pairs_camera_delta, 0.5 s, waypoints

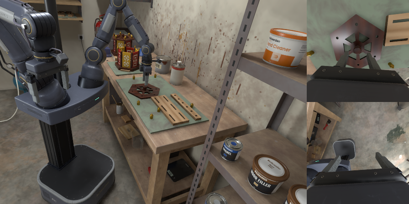R -355 -36 694, -10 85 51, -46 42 -79, 110. L -55 -141 1350, -10 85 51, 24 52 -82, 56. Base. Camera 1546, 10 -85 -51

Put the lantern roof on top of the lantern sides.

R: position x=+0 y=+0 z=+0 | L: position x=-3 y=+41 z=+26 | base forward=+0 left=+0 turn_left=+0.0
